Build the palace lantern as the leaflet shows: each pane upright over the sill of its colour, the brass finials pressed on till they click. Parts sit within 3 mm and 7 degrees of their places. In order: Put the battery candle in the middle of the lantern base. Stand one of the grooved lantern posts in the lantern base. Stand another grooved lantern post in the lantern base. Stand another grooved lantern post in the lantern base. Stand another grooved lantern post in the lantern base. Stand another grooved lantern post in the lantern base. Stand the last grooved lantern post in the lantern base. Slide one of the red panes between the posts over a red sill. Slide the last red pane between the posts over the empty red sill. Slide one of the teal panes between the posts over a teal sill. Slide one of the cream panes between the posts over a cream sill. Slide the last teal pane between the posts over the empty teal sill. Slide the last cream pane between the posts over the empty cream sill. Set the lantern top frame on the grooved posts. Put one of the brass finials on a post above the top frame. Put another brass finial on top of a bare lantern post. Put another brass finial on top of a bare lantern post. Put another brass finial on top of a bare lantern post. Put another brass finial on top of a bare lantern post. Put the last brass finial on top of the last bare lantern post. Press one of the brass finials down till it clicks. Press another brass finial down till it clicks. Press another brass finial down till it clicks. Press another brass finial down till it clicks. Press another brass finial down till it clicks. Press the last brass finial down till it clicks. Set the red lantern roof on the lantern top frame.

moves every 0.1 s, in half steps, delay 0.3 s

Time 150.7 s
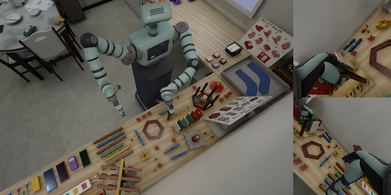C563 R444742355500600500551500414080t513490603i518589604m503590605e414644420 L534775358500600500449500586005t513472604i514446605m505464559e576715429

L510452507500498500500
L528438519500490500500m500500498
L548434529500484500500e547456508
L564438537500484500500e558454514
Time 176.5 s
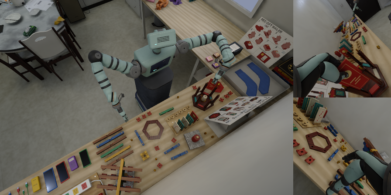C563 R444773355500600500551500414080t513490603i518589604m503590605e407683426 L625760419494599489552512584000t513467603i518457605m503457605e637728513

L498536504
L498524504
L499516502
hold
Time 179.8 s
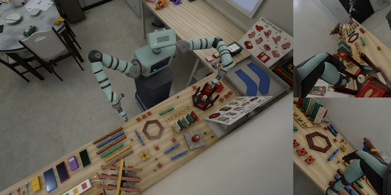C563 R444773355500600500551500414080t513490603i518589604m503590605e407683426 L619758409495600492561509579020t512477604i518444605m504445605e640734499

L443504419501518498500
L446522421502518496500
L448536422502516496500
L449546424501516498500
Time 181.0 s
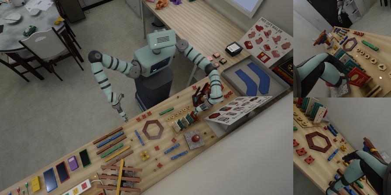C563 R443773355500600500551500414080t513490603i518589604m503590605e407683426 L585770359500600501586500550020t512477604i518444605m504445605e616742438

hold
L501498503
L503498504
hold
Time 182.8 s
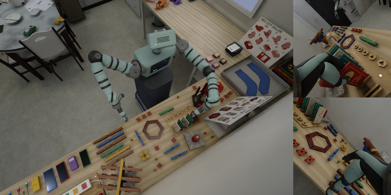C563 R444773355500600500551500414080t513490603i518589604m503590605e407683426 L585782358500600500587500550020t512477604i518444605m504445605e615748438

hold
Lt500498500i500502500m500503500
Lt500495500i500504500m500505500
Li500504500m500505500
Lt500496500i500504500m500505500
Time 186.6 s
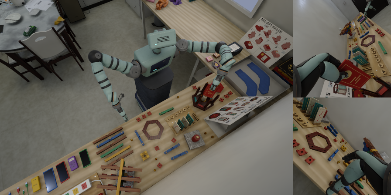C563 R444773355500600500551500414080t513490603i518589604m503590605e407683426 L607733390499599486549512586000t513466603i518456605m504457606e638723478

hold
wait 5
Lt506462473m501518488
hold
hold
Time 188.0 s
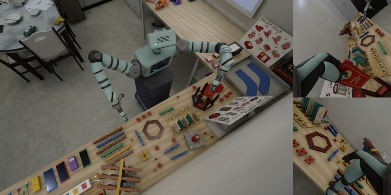C563 R444773355500600500551500414080t513490603i518589604m503590605e407683426 L607733390500599487551511585000t513466603i518456605m503457605e638723477

L498514504
L498510504
L499508502
hold
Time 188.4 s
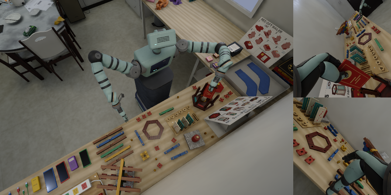C563 R444773355500600500551500414080t513490603i518589604m503590605e407683426 L606737390504599487554509584000t513466603i518456605m503457605e638725478

hold
L498496504498500499500
hold
hold
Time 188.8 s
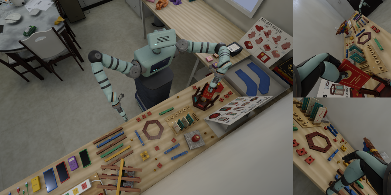C563 R444773355500600500551500414080t513490603i518589604m503590605e407683426 L606740390504599487554509584000t513466603i518456605m503457605e638726478

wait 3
L498498504
L495500504502502501500
L498500504
L504500502503500504500
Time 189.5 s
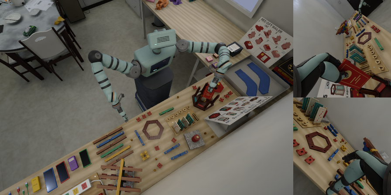C563 R444773355500600500551500414080t513490603i518589604m503590605e407683426 L606740390505599486554509584000t513466603i518456605m503457605e639726478

L507502499504500506500
L505502498502500505500
L502500501501500503500
hold
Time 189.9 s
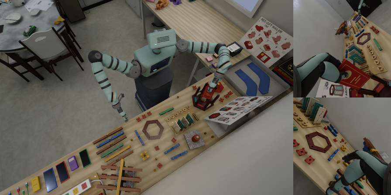C563 R444773355500600500551500414080t513490603i518589604m503590605e407683426 L606740390503599487554509584000t513466603i518456605m503457605e638726478

hold
hold
hold
hold
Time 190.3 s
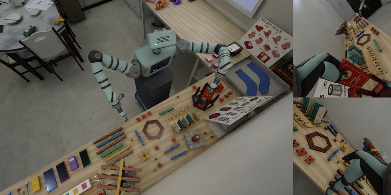C563 R444773355500600500551500414080t513490603i518589604m503590605e407683426 L606741390500599489554509584000t513466603i518456605m503457605e638727478

L505506498502500505500
L511518497504498509500
L509532496504498506500
L503544499503500504500
L501554503
L501558503
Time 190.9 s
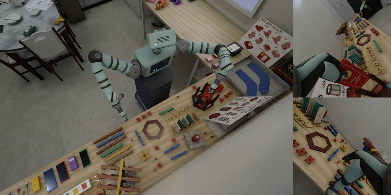C563 R444773355500600500551500414080t513490603i518589604m503590605e407683426 L608743389497599490553510584000t513466603i518456605m503457605e638729478

L499560502
L499562502
L499564502
L499560502
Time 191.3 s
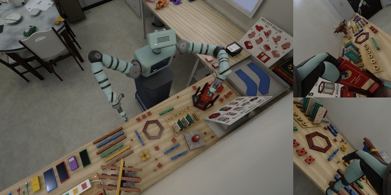C563 R444773355500600500551500414080t513490603i518589604m503590605e407683426 L608755389495600492553509584000t513466603i518456605m503457605e639735479

L501550503
L501538503
L498524504
L498514504t505462474
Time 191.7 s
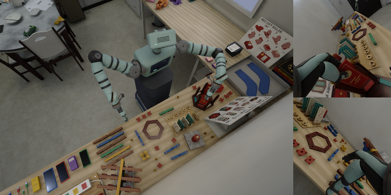C563 R444773355500600500551500414080t513490603i518589604m503590605e407683426 L608770389495600492553509584000t513466603i518456605m503457605e639743481

L499506502
hold
hold
hold
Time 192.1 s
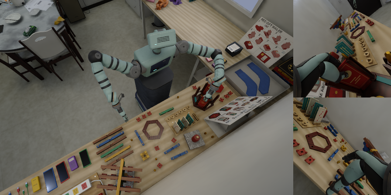C563 R444773355500600500551500414080t513490603i518589604m503590605e407683426 L608777389495600492553510584000t513466603i518456605m503457605e638746482

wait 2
Lt502478490i499514493m501510495
Lt500499500i500501500m500501500
Lt500501500i501499500m500499500
Lt500501500i501498500m498498500
Lt500501499i500498499m499498499
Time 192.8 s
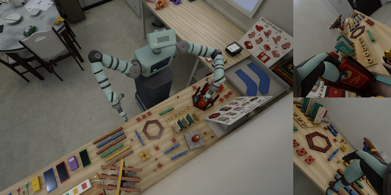C563 R444773355500600500551500414080t513490603i518589604m503590605e407683426 L608777389495600492553509584000t512467604i517456605m504457606e638747481

Lt500502499i500498499m499498499
Lt500505500i500494500m500493500
Lm500494500
Lt500503501
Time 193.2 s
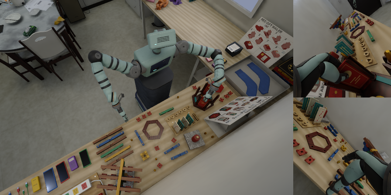C563 R444773355500600500551500414080t513490603i518589604m503590605e407683426 L608777389495600492553509584003t512469604i517454605m504454606e638747481

hold
hold
hold
L499474502t501503500i500497500m500497500
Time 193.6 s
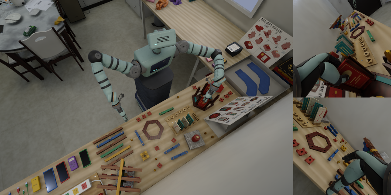C563 R444773355500600500551500414080t513490603i518589604m503590605e407683426 L608777389495600492553509584013t512474604i518448605m503448605e638747481

L499450502
L494436495500504500500m500497500
L483430485501512498500t500501500
L465446464504518497500
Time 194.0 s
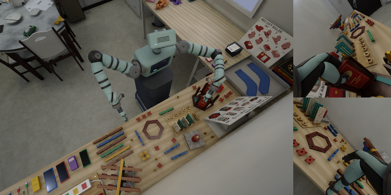C563 R444773355500600500551500414080t513490603i518589604m503590605e407683426 L608775389496600492553509584015t512475604i518447605m503447605e638745481

L448468444504522497500
L440488433504524497500
L436502431504524497500
L436512431502524496500
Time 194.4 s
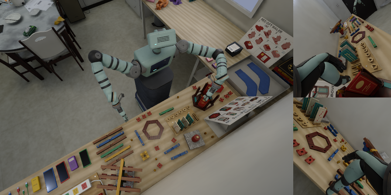C563 R444773355500600500551500414080t513490603i518589604m503590605e407683426 L604762384496600493560508580020t513477604i518445605m503444605e637739473

L435520433502524496500
L439526435502524496500
L441530439502524496500
L453528451501520498500
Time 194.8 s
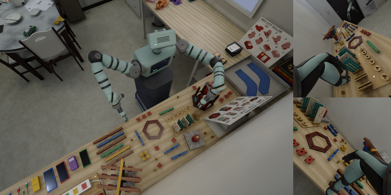C563 R444773355500600500551500414080t513490603i518589604m503590605e407683426 L589764367497600498576503565020t513477604i518445605m503444605e624740447

L468520466499514497500
L484510483
hold
hold
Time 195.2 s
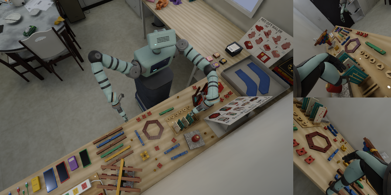C563 R443773355500600500551500414080t513490603i518589604m503590605e407683426 L578769355499600501585501553020t513477604i518445605m503444605e613740435

hold
hold
hold
hold
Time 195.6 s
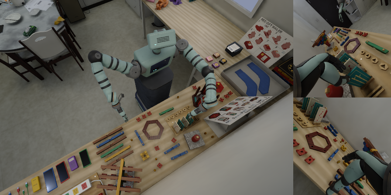C563 R444773355500600500551500414080t513490603i518589604m503590605e407683426 L576771353500600500586500550020t513477604i518445605m503444605e609741432

hold
hold
hold
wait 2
L502498505
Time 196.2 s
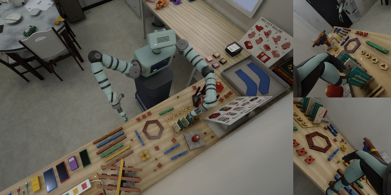C563 R444773355500600500551500414080t513490603i518589604m503590605e407683426 L576771352500600500586500551020t513477604i518445605m503444605e609741432

hold
L501496503
hold
L500500504
L498514504
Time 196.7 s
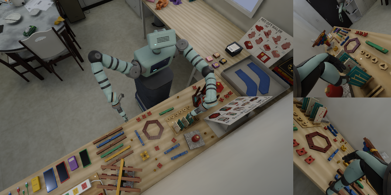C563 R444773355500600500551500414080t513490603i518589604m503590605e407683426 L576771353500600500586500551020t513477604i518445605m503444605e610741433

L497528501
L499542502
L501548503
L501538503
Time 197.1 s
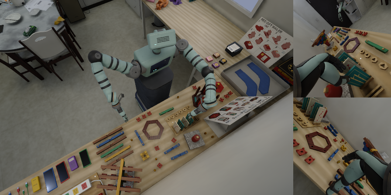C563 R444773355500600500551500414080t513490603i518589604m503590605e407683426 L575775352500600500586500550020t513477604i518445605m503444605e609743432

L500526504
L500510504
hold
L501498503
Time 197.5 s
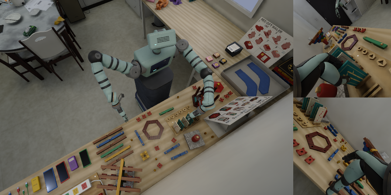C563 R444773355500600500551500414080t513490603i518589604m503590605e407683426 L576783352500600500586500551020t513477604i518445605m503444605e609747433

Lt500497500i500501500m500503500
Lt500495500i500504500m500505500
Lt500495500m500505500
Lt500495500i500504500m500505500
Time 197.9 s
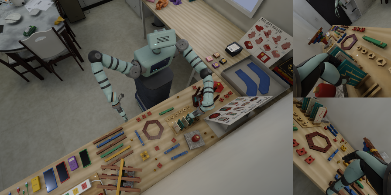C563 R444773355500600500551500414080t513490603i518589604m503590605e407683426 L576784352500600500586500551020t513477604i518445605m503444605e609748433

Lt500496500i500504500m500505500
Lt500496500i500504500m500505500
Lt500496500i500504500m500506500
Lt500495500i500504500m500506500
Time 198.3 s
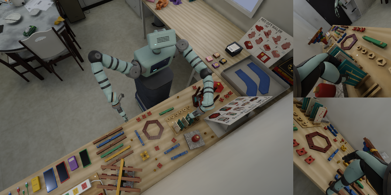C563 R444773355500600500551500414080t513490603i518589604m503590605e407683426 L576784352500600500586500551009t513471605i518449605m503450605e609748433

Lt499500500i500504500m500501499
Li500505500
Lt501489496i500504498m500505497
Lt503471486i499514492m501511495
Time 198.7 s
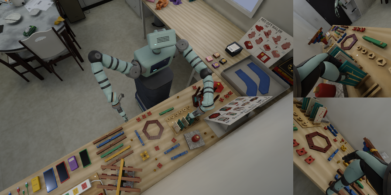C563 R444773355500600500551500414080t513490603i518589604m503590605e407683426 L576784352500600500586500551002t513469605i518454605m503455607e609748433

Lt506459474i498523485m501516492
Lt507458470i498526483m501518490
hold
Lm501518489
